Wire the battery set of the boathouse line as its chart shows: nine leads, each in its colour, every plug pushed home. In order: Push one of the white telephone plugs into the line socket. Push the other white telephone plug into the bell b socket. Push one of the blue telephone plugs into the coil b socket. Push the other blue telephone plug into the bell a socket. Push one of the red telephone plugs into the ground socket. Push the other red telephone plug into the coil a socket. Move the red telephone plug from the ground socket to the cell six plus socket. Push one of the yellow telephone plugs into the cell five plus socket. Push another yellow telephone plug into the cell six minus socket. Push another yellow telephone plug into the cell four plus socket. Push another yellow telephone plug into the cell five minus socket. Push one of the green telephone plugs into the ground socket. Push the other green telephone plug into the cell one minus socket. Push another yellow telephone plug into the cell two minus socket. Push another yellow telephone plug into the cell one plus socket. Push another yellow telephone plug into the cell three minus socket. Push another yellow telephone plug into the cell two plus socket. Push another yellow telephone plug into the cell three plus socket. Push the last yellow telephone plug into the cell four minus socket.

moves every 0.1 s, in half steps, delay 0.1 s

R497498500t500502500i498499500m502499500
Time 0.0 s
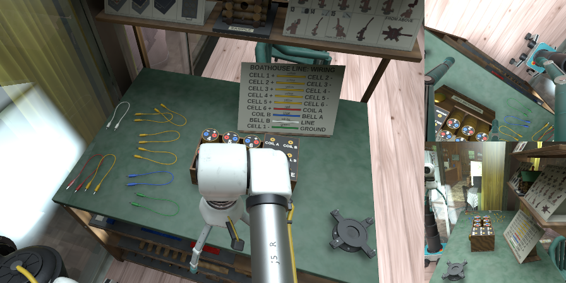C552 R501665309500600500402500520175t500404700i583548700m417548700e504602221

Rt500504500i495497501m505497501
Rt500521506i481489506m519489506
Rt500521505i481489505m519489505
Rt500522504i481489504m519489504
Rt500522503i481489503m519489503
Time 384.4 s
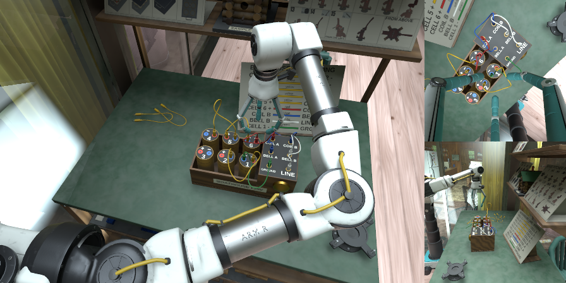C552 R531663392501600504490504401053t500468700i528517700m471516700e550617308

B506550500
B507559499
B507560499
B506556500
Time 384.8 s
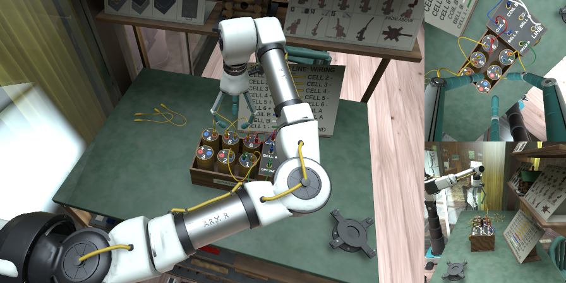C552 R509662399502600504490504401053t500468700i528517700m471516700e531616315

B506546500
B505534500
R518506495 B502519500
hold
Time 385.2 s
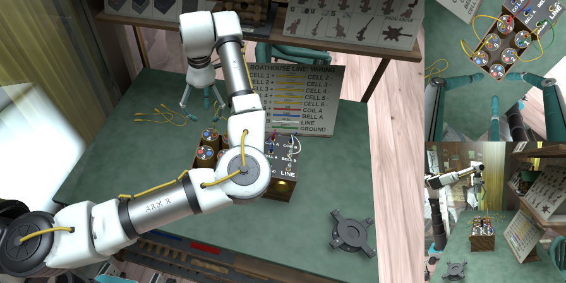C552 R490662405503600504490504401053t500468700i528517700m471516700e512617319

hold
hold
hold
hold
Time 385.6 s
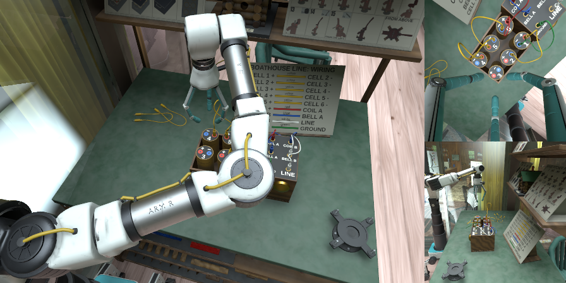C552 R493663404502600504490504401053t500468700i528517700m471516700e512617319

hold
hold
hold
hold
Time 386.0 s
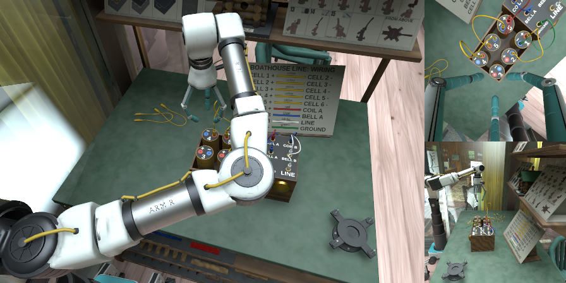C552 R491662405502600504490504401053t500468700i528517700m471516700e511617320

hold
R473504521500484503500t500503500i498498500m503499500 B500500500
R444508546503468506500t500509500i493495500m508496500
R411514573503452508500t500512500i490494500m511494500
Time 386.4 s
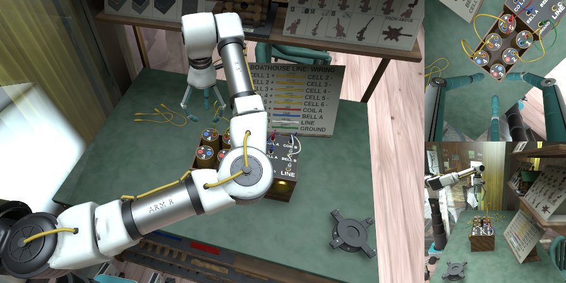C552 R490663406501600504494504400049t500470700i527516700m473516700e511617320

R395518588506442508500t500511500i490494500m510494500
R388520593508436510500t500506498i493496498m507495498
R385520596510434509500t500502500i499500500m501499500
R385520596510436509500t500504499i496498499m504497499
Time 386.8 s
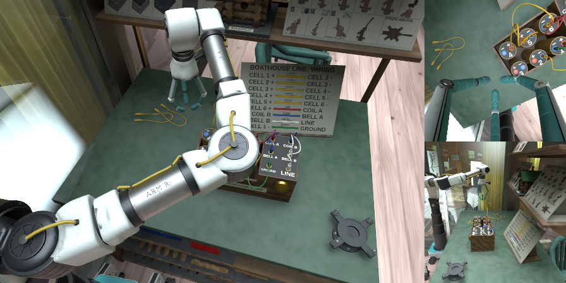C552 R473666421494600506527507404022t500482699i515509698m485509699e505617334

R385520596512436511500t500512497i486492496m514492496
R387522597513436509500t500501500i498499500m502499500e444512582
R387522597516434509500t500495502i504502502m496503502e439512582
R387522597517436508500
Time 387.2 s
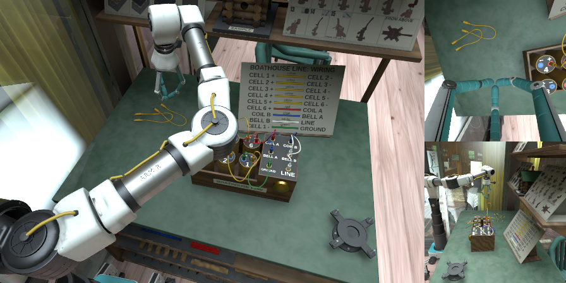C552 R454670438486599508559515421010t500487698i509505698m491505698e496619349

R385520596519436509500m496502501
R385520596520436508500
R385522596520436508500
R387522597523436507500
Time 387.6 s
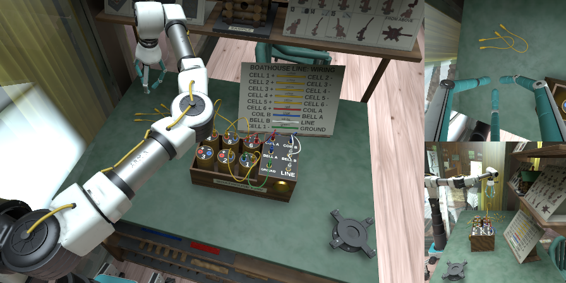C552 R435673454478597510583524450021t500483700i515508700m485508700e484621364

R387522597523438507500
R391522593524440506500
R398518585523446505500
R415514569521456503500
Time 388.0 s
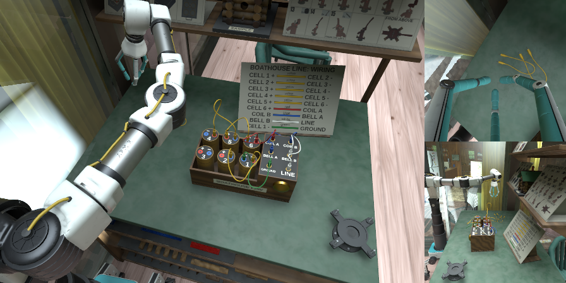C552 R416677471470594512594532485022t500483700i515508700m485508700e466624376

R437510548517468502500
R464506527511480502500
hold
R494498500503498500500
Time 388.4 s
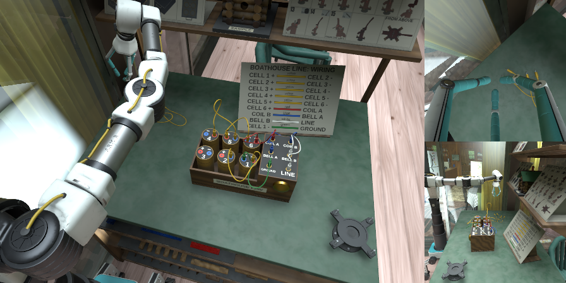C552 R406679479466593514594534506022t500483700i515508700m485508700e453626383

R497498497
hold
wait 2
R497498497
hold
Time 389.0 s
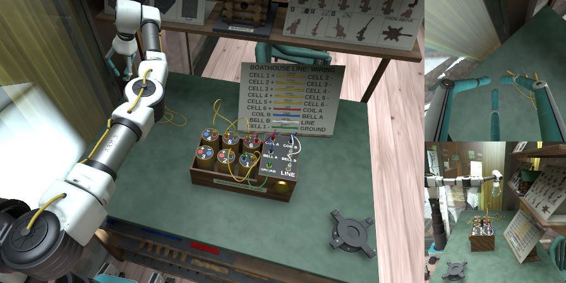C552 R406679480466593515594534506022t500483700i515508700m485508700e452626383

hold
R494498497e496492502
Re500482500
Re501474499
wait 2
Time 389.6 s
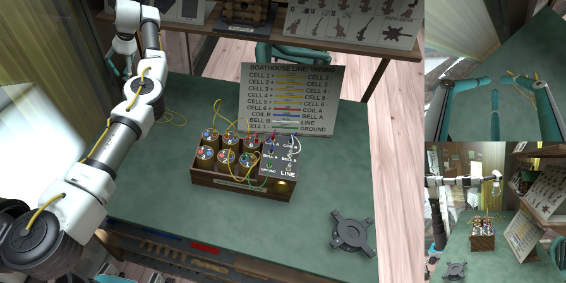C552 R405679480466593515594534506022t500483700i515508700m485508700e453624383

hold
hold
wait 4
Re488384489
Re482366487
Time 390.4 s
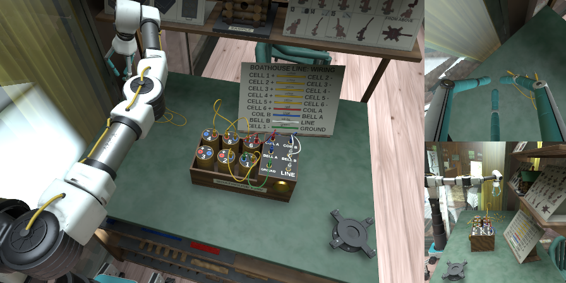C552 R405679480466593515594534506022t500483700i515508700m485508700e453624383

hold
R524498503
hold
hold
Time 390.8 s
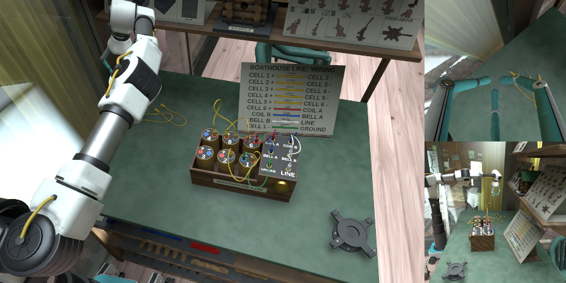C552 R403679479466593514594533508022t500483700i515508700m485508700e451610382

hold
hold
hold
R497502497
R497510497e500524503
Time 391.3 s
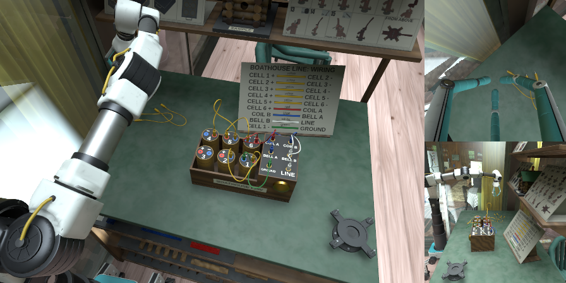C552 R405679480466593515594534506022t500483700i515508700m485508700e451606381

R497522497e503542506
R498536496e506560505
R498548496e507574507
R498560496e507582507
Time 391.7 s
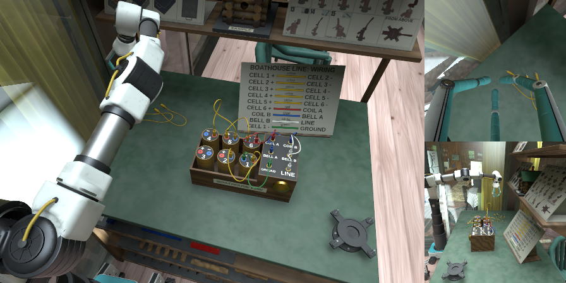C552 R405682480466593515594534506022t500483700i515508700m485508700e452610381

R499568499e507586507
R499568499e506584508
R497566497e506582508
R497560497e506576508
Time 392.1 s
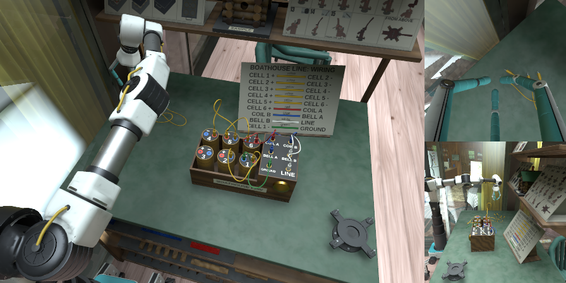C552 R405693480466593515594534506022t500483700i515508700m485508700e454623382

R497558497e507572507
R497546497e507558507
R497534497
hold
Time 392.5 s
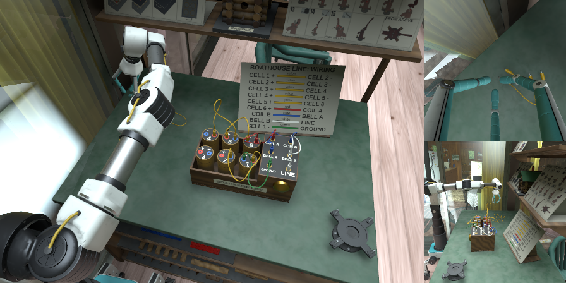C552 R405703480466593515594534506022t500483700i515508700m485508700e456634382

Re497516506
R497506497
R497506497e497516506
R497512497e500528506
